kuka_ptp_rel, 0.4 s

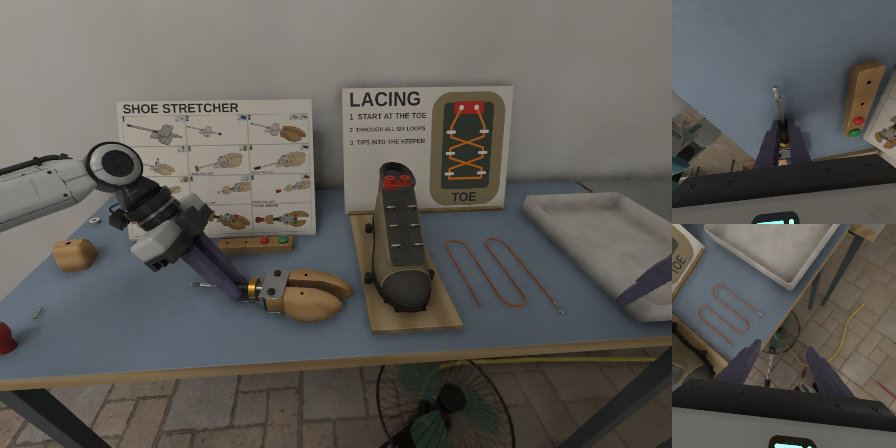R joints 143 78 -120 130 -87 93 104, 387 -352 144, 33 -11 -94, -78 -59 -20, 84. L joints 85 54 -86 85 113 -75 -62, 515 213 26, 0 -50 -87, 100 0 0, 15. Torso joints 242. Base. Head 4 36. Camera 158 7 428, 81 6 -58, 8 -100 0

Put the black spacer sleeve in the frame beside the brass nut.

L: PTP_REL {A1 -0.03, A2 -0.32, A3 0.03, A4 0.35, A5 -0.22, A6 0.25, A7 0.64}
L: GRIP(0.0)
